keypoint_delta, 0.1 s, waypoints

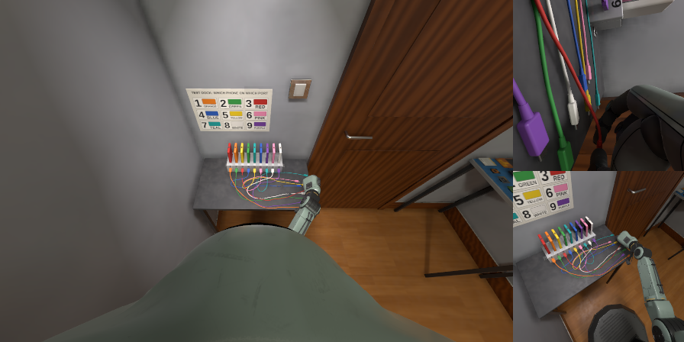R 343 852 490, 66 69 30, -25 -17 95, 0, tips 22 44 128, 28 69 131, 8 53 77, -13 51 68. Base. Camera 1644, 0 82 58, 100 0 0

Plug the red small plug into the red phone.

R500439504476523493478522493t502508497i497491495m500501498r500501499 B500500500
